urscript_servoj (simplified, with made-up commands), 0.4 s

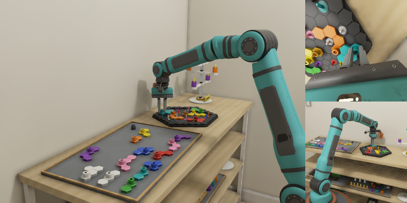R joints 38 20 91 0 69 36, 677 -474 43, 0 -1 -100, 96 29 0, 18. Camera 433 1058 511, 18 -95 -26, -98 -19 0
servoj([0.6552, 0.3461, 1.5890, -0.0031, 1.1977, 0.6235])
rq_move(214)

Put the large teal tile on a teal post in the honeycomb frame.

servoj([0.6546, 0.3532, 1.6024, -0.0024, 1.1796, 0.6239])
rq_move(255)
